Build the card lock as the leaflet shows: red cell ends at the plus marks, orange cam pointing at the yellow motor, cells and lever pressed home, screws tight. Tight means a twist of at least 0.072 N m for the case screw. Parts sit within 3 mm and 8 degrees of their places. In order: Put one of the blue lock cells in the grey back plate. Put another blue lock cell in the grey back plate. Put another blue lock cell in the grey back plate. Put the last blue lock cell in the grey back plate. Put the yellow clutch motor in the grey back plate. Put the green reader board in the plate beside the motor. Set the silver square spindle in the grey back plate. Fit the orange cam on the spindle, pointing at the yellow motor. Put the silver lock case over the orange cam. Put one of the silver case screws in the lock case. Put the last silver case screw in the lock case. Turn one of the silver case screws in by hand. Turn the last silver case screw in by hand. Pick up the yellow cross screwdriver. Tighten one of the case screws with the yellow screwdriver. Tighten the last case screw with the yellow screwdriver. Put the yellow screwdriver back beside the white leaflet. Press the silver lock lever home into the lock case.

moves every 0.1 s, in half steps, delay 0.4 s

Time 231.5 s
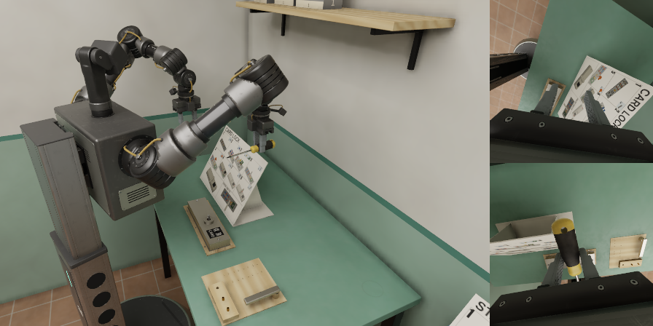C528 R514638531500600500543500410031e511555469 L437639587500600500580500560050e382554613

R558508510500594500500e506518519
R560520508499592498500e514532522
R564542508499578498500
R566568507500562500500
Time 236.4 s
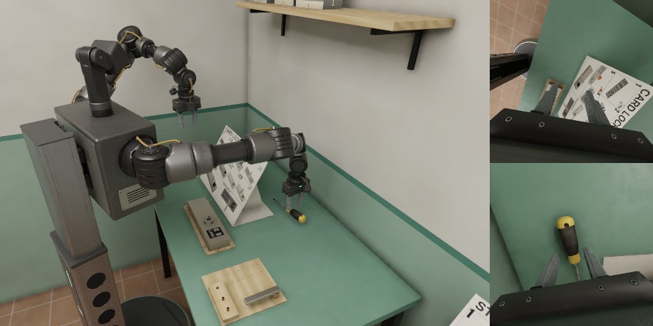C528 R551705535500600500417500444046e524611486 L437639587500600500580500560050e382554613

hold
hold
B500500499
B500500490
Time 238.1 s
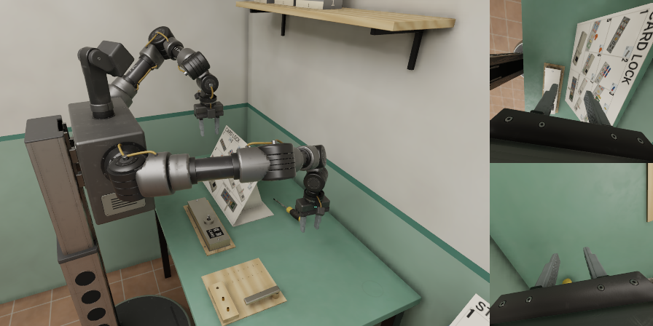C528 R558697488500600500405500469046e520604446 L462639568500600500593500537050e416554607

hold
hold
R497500499
R494500490500494500500
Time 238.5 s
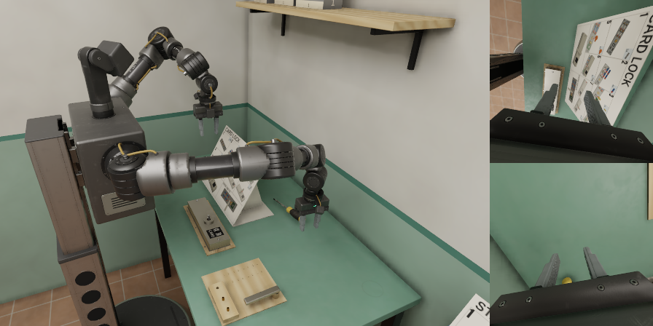C528 R558697489500600500405500468046e520605447 L462639569500600500593500537050e415555608

R485500474500482500492
R466498440501458497500
R450498412501436497500
R438500394501420497500
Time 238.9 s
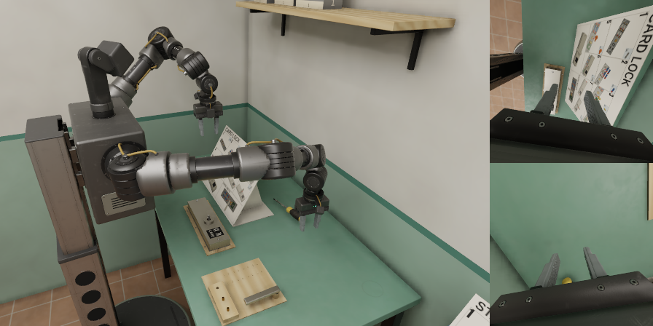C528 R558697489500600500405500468046e520605447 L462639569500600500593500537050e415554608

R435500391500410500500
R433500391499406498500e475490374
R435500395499406498500e468500377
R436500392499406498500e460514378
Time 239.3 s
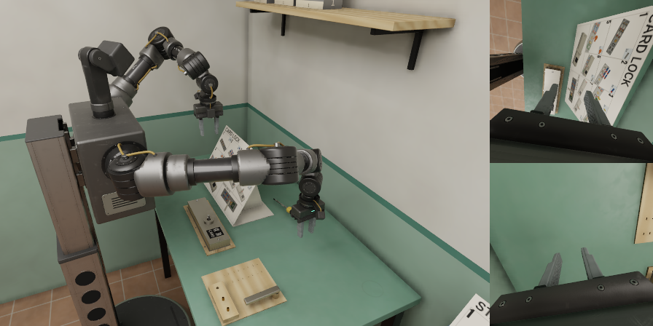C528 R552697479501600500416501445038e520601433 L462639569500600500593500537050e415554608

R437500390497404497500e452512379
R435498391497408497500
R436500394497418497500
R452506422499440498500
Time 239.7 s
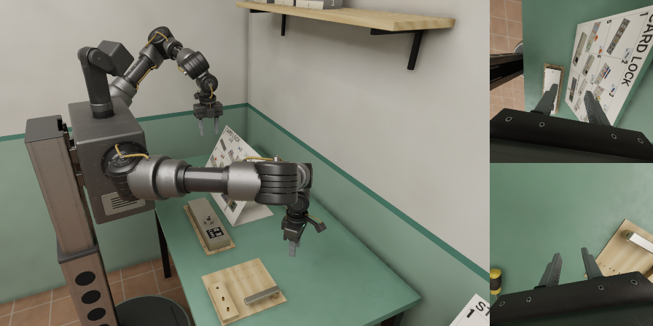C528 R539697458503600501464502407038e516599408 L462639569500600500593500537050e415554608

R471510451500464500500e464524444
R487510479498484501500e485520474
R495508493
hold
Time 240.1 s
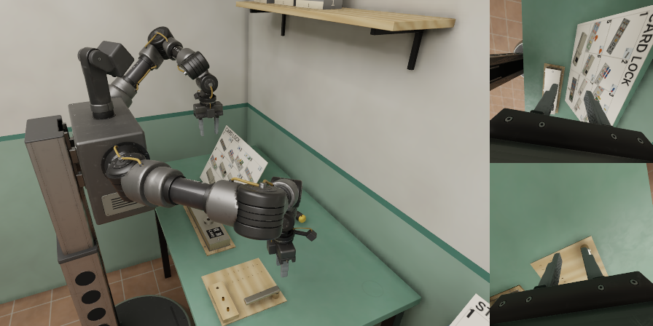C528 R527697436504600502525501403038e505601384 L462639569500600500593500537050e415555608

R501502502500500500500
R500500500
hold
hold
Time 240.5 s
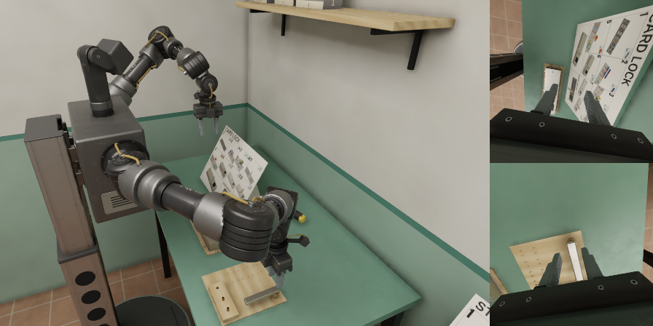C528 R523699430504600502541500409038e500605377 L462639569500600500593500537050e415554608

hold
hold
hold
R500506500
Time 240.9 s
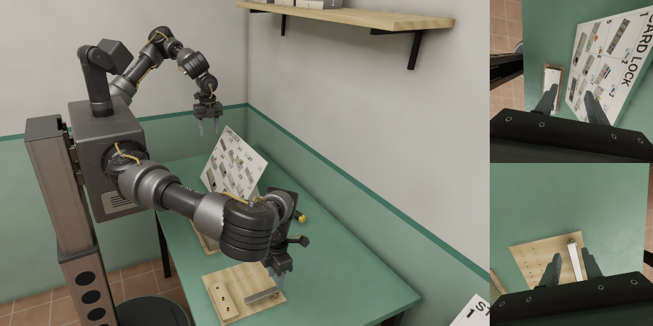C528 R523699430504600502541500409038e500605377 L462639569500600500593500537050e415554608

R500514500
R500530500
R503540501
R503542501
R503536501
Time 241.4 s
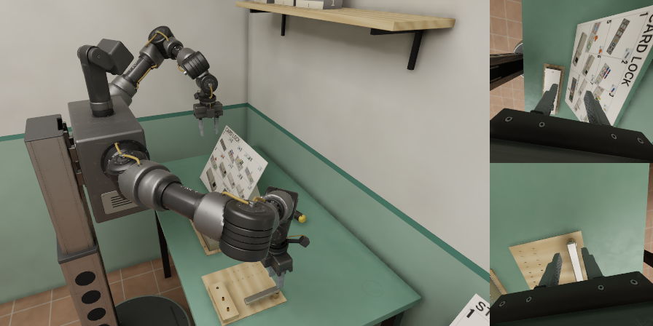C528 R523700430504600502541500409038e500605377 L462639569500600500593500537050e415554608

R500522500
R497512499
hold
hold
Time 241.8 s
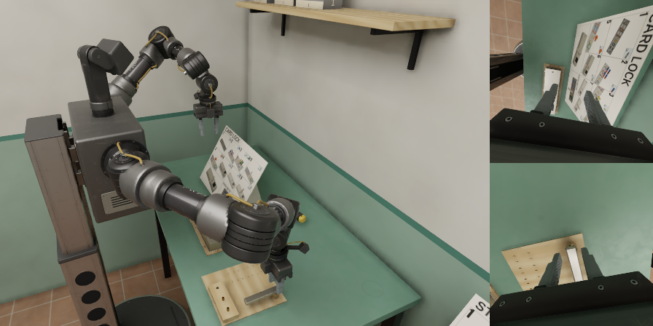C528 R524707430504600502541500409038e502608379 L462639569500600500593500537050e415554608

R500500500
hold
hold
R500500500500500500462
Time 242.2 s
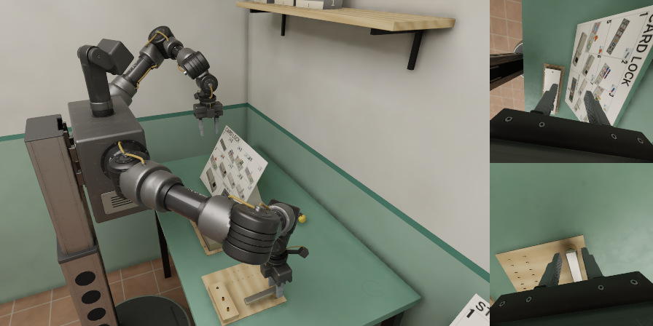C528 R523710430504600502541500409038e502610380 L462639569500600500593500537050e415554608

hold
hold
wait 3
R500492500
R500478500
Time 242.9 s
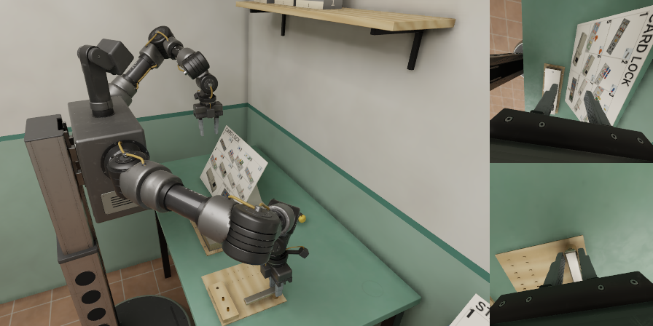C528 R524710430504600502541500409022e502610380 L462639569500600500593500537050e415554608

R498452505
R492422512
R477410533e502456506
R454418560499500503500
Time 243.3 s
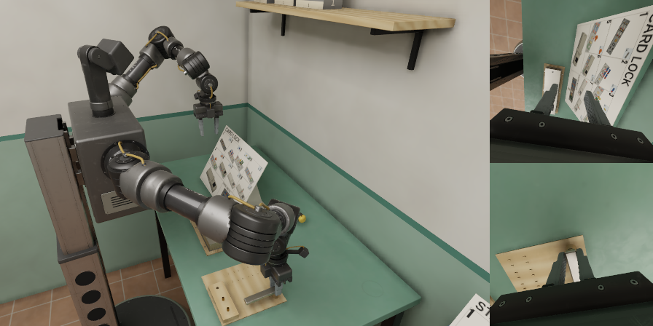C528 R524709430504600502541500409021e502610379 L462639569500600500593500537050e415554608

R435444588
R423468606497500503500
R420486614
R417496617e560478640
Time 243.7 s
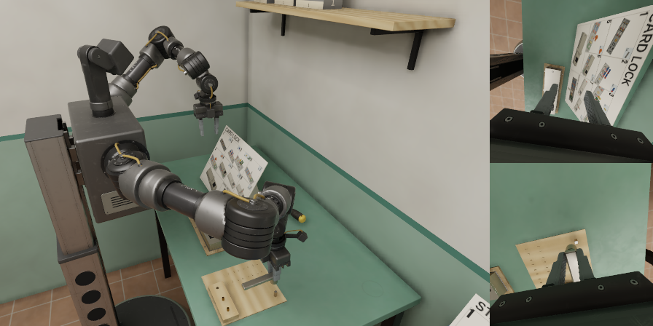C528 R521695434505600503541500409021e501604378 L462639569500600500593500537050e415554608

R413500619500500504500e553480658
R412500617e540484670
R412498617
R412498617
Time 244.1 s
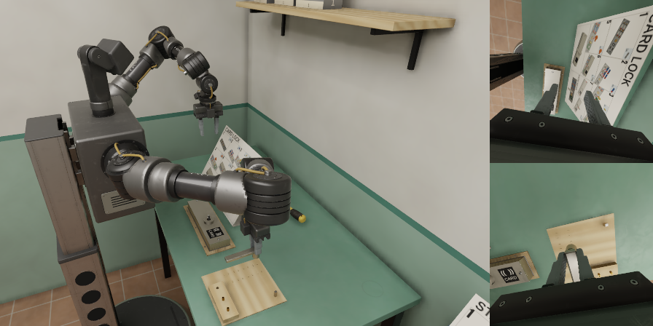C528 R506689454504600501541499409021e511598395 L462639569500600500593500537050e415554608

R412500617499500503500
R412500617e478496676
R416498615499500503500e465494660
R417498613e457498646
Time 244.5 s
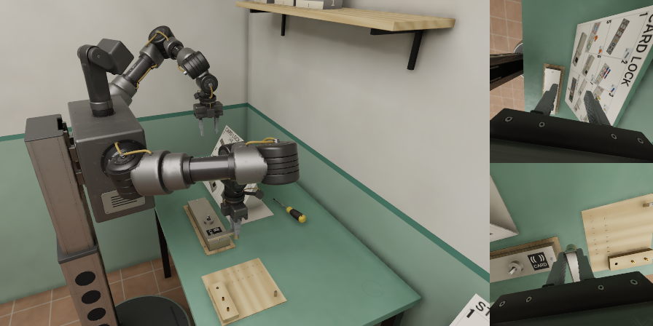C528 R489689477502600500541500409021e519595427 L462639569500600500593500537050e416554608

R431500594501498502500e458502613
R450502566e469502576
R475502534501500502500
R492502512
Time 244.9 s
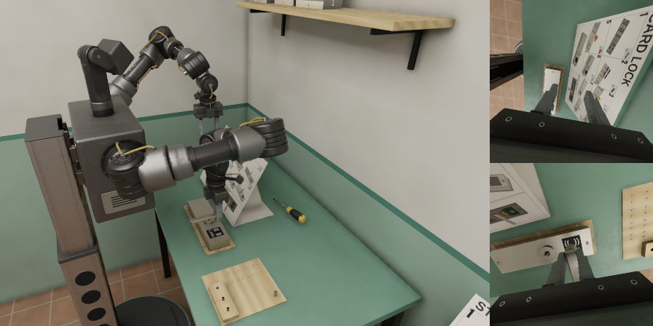C528 R472689500501600499541499409021e515594462 L462639569500600500593500537050e415554608

hold
R500502500
hold
hold
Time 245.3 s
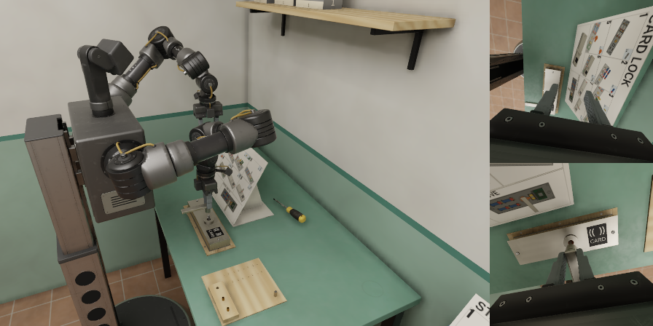C528 R464689512500600499541499409021e508595480 L462639569500600500593500537050e415554608

hold
R501500497
hold
hold
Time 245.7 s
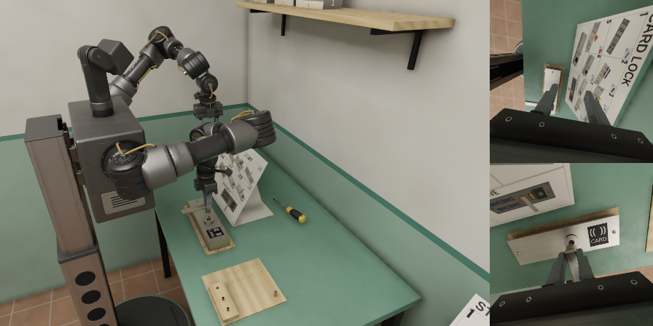C528 R464690512500600500541500409021e508595480 L462639569500600500593500537050e415554608

hold
hold
hold
hold
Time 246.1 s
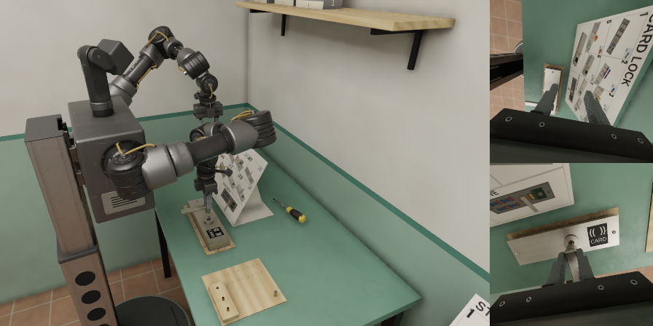C528 R464690512500600500541500409021e508596480 L462639569500600500593500537050e415554608

R498506501
R498512501
R498516501
R500518500
R499518498
R499514498
R498510501
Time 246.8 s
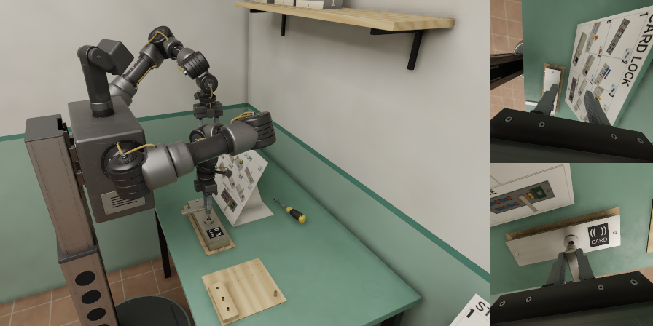C528 R464691512500600500541500409021e508597481 L462639569500600500593500537050e415554608

hold
hold
hold
R499502498
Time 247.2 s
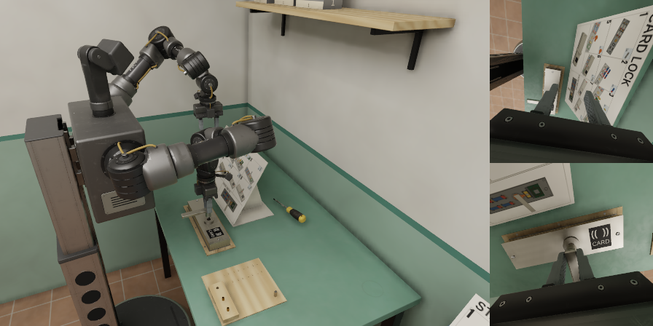C528 R464695512500600500541500409021e509600481 L462639569500600500593500537050e415554608

R499504498
R500510500
R500512500
R500514500
R500514500
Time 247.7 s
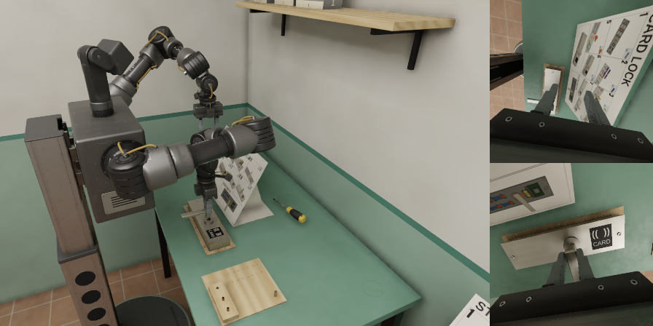C528 R463695512500600500541500409021e508601481 L462639569500600500593500537050e415554608

R500516500
R500516500
R500516500
R498520501
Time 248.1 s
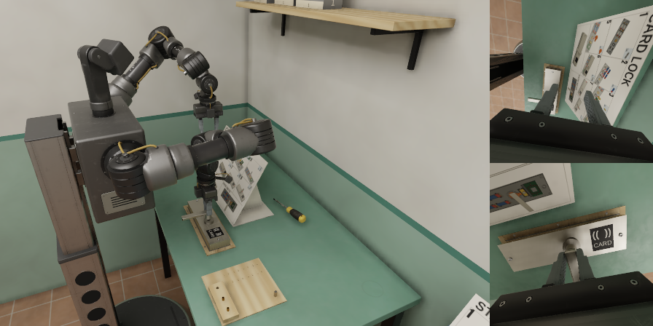C528 R463698512500600500541500409021e509603481 L462639569500600500593500537050e415554608

R498522501
R498524501
hold
hold
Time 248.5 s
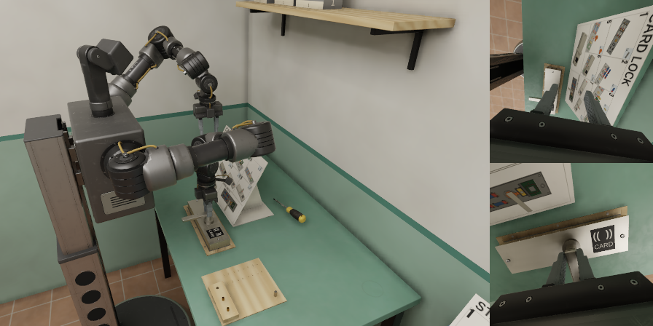C528 R464699512500600500541500409021e509604481 L461639569500600500593500537050e415554608

R498520501501500502500
R498516501
R498508501
R498502501
R498498501
R498496501
hold
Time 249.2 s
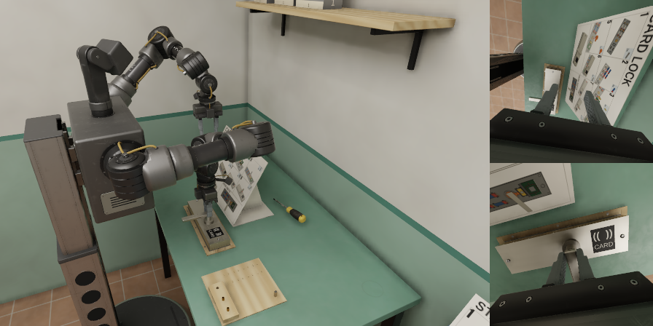C528 R464699512500600500541500409021e509604481 L461639569500600500593500537050e415554608

hold
R498496501500500500513
hold
hold
hold
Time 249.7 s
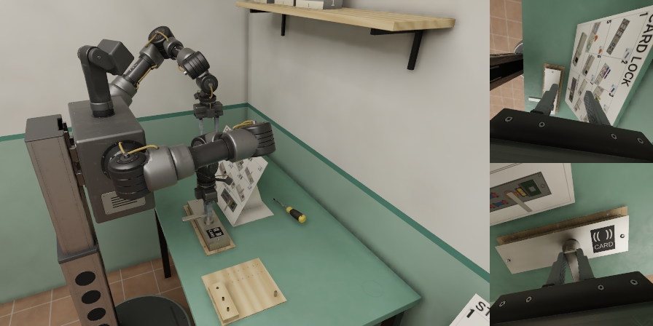C528 R464699512500600500541500409021e509604482 L462639569500600500593500537050e415554608

hold
hold
hold
hold
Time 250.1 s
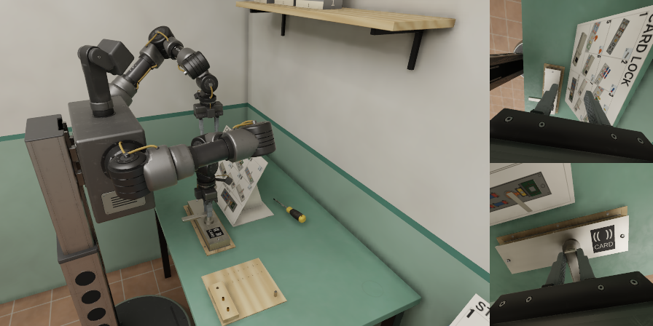C528 R463699512500600500541500409030e508604482 L462639569500600500593500537050e415554608

hold
R500488500
R499468498
R500432496e501434487
R502404488e497408477
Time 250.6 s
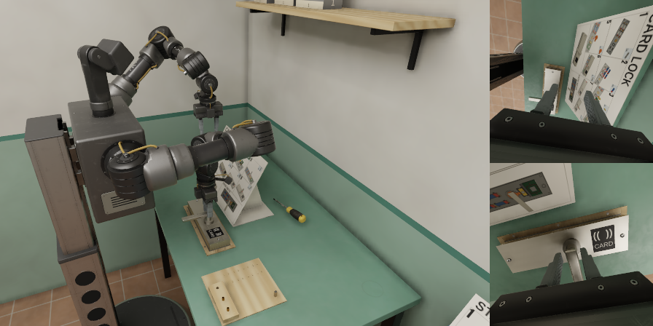C528 R463699512500600500541500409034e508604482 L462639569500600500593500537050e415554608

R503402475e502410462
R504420462e508428451
R506454448e512456450
R508482442e509468455
